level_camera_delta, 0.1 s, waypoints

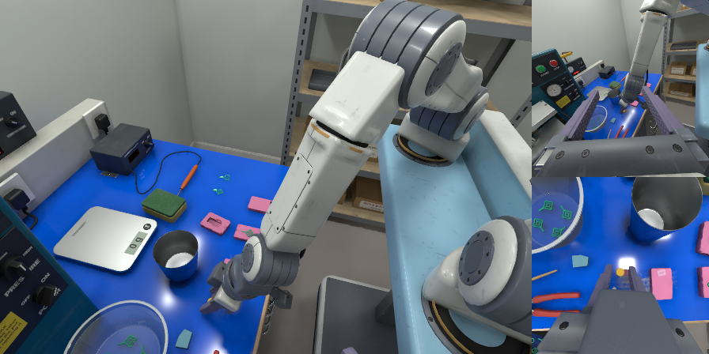R -71 563 233, -41 90 14, 33 0 94, 30. L 50 262 43, -37 23 90, 93 13 35, 80. Camera 1344, 5 69 73, 100 -7 0

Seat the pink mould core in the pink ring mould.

R500500500501499500482 L500500500
